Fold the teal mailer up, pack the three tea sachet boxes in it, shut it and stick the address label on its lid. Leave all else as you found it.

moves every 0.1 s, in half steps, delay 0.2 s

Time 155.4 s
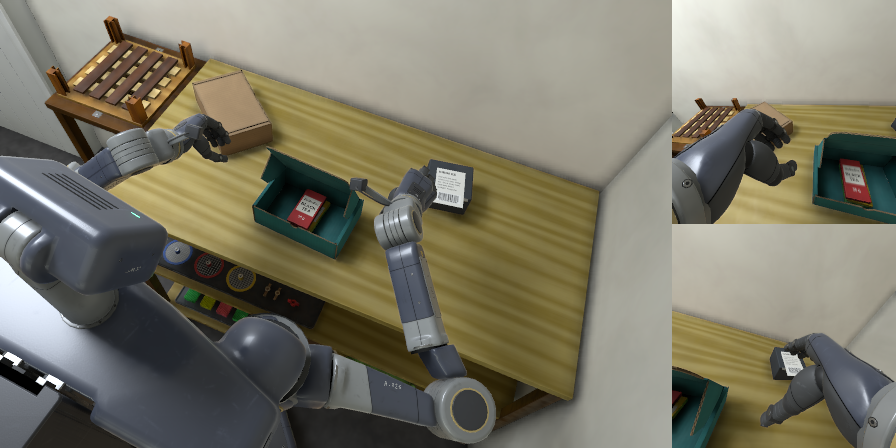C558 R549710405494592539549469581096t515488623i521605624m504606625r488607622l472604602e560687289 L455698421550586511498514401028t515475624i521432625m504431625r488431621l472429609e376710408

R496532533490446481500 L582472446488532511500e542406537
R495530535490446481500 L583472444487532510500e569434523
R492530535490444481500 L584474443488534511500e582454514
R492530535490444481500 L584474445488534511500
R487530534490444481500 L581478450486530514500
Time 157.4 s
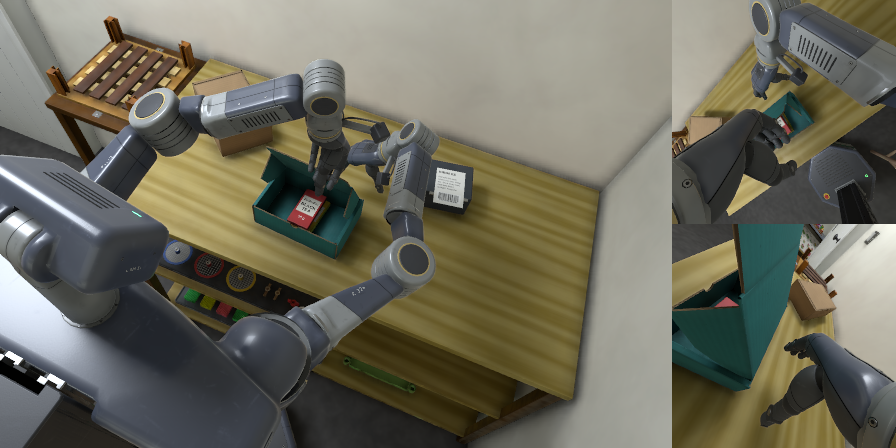C558 R531738434503600504413500549096t515487623i521605624m504606625r488607622l472604602e542688347 L507688391477587456461450423028t515475624i521432625m504431625r488431621l472429609e436658400

R494498498
hold
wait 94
R496500499 L497500500
R486510498 L499504504
R476522501 L501510508498498499500
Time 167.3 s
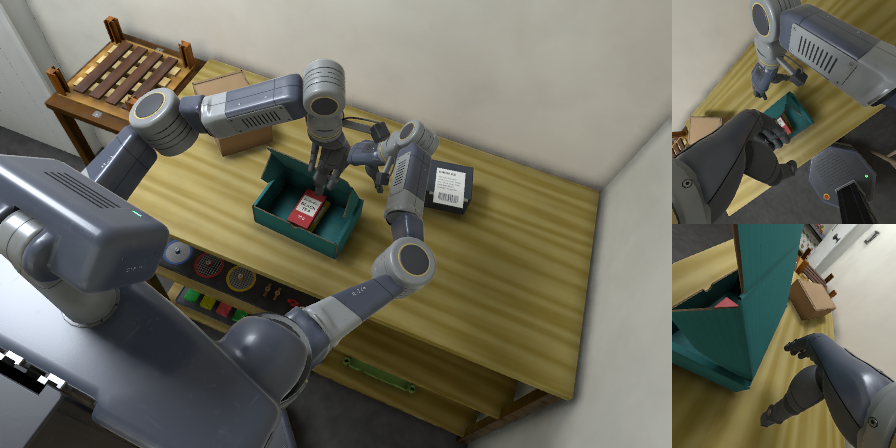C558 R531738434503600504413500549096t515487623i521605624m504606625r488607622l472604602e542688347 L507688391477587456461450423028t515475624i521432625m504431625r488431621l472429609e435658400

R473528501500498500500 L501512508
R472530500 L502512510
R473524498 L501514508
R478516495 L501514506
R486508491 L499516504
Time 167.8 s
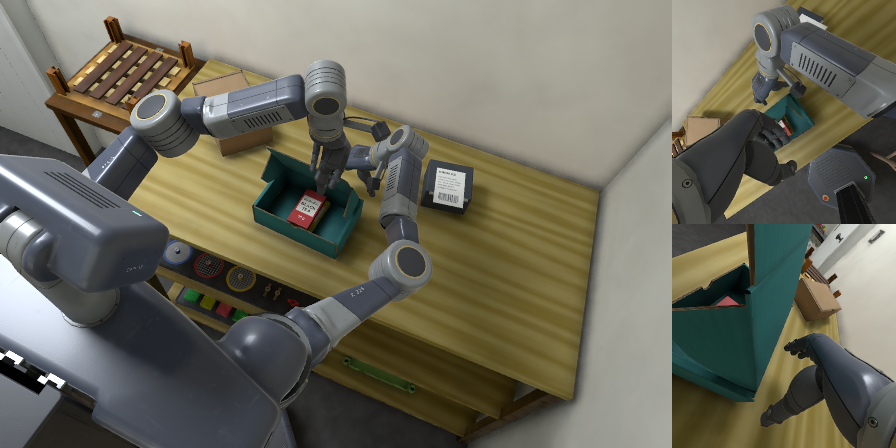C558 R525744435503600504412500548096t515487623i521605624m504606625r488607622l472604602e541692347 L509691394478586455461450423028t515475624i521432625m504431625r488431621l472429609e436660400

R491502490 L499518502503500500500
R493498489 L497518497
R495498491 L495516496
L494518492
L492520488m500495501
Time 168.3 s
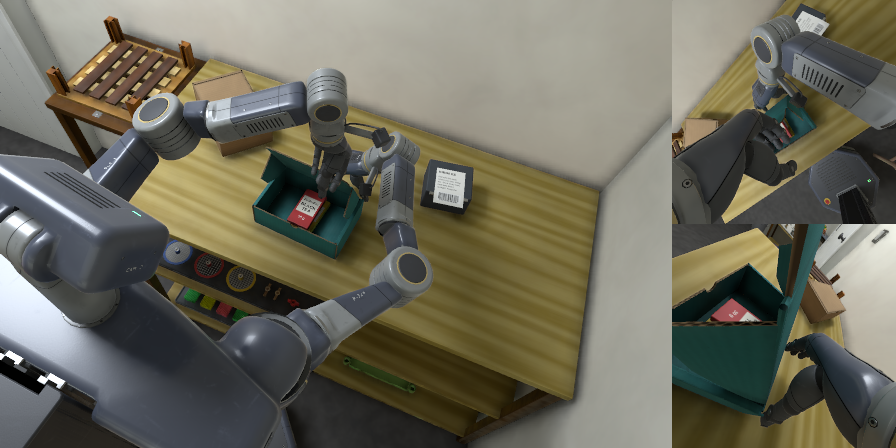C558 R523746433503600504412500548096t515487623i521605624m504606625r488607622l472604602e543694344 L509695394478587456461451422026t515475624i521432625m504435624r488431621l472429609e435663401

L492520488m500493502
R497500497 L492522488m500491502
L492522488m500489503
L492522488m500487503r499499501e488510508
L492524491m500486504r499498501
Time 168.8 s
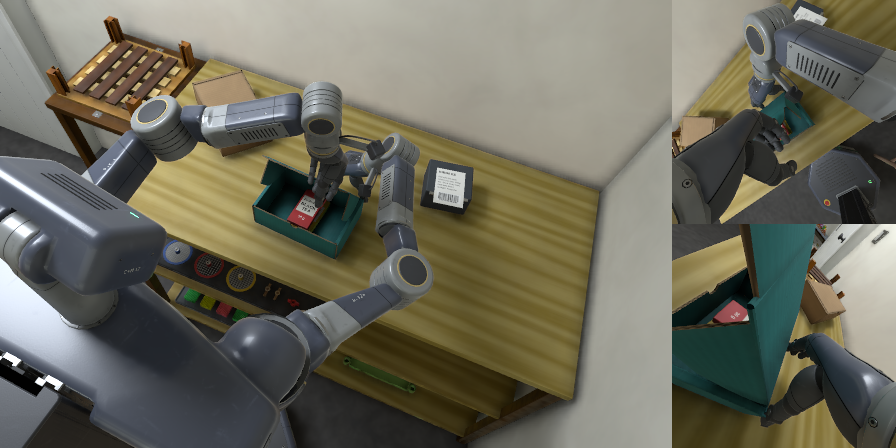C558 R522746432503600504412500548096t515487623i520605624m504606625r488607622l472604602e543694344 L507699390478588457461452422024t515475624i521432625m504439623r488432621l472429609e434666403

R497500497i502502499 L494526492m500485504
L494528495497498500500m501483504
R497500497500498500500i503502499 L494528495m501482503
Rt503501500i504502499 L494530498500500500500m500481503
R497500495 L494530498m500480503r500498500
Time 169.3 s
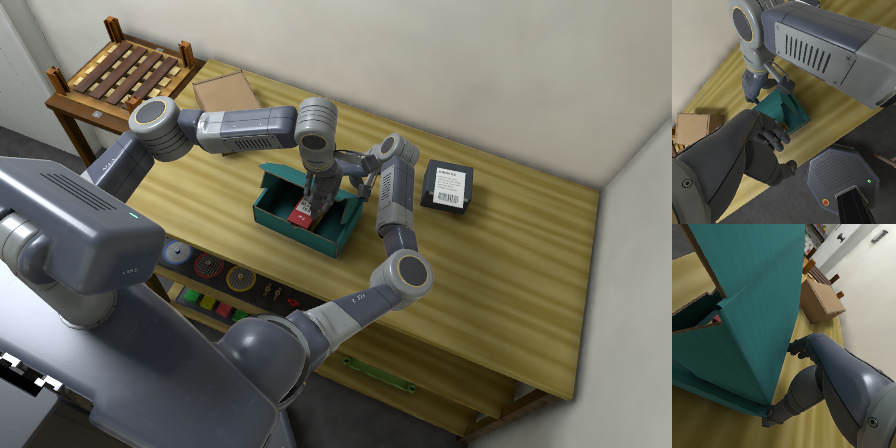C558 R522746432503600505413500549096t513487623i519605624m504606625r488607622l472604602e543694344 L505703387479588457461452421024t515475624i521432625m504438624r487432622l472429609e432668404

Rt504501500i505503499 L496532499500500500500m500478503
Rt505500500 L496534499m500478503
R498500496t505500500i505503499 L494536495498500499500m500481502
L492538491500500500500m499489501r500501500
R495500496t504501500 L491538490501500498500m499494501
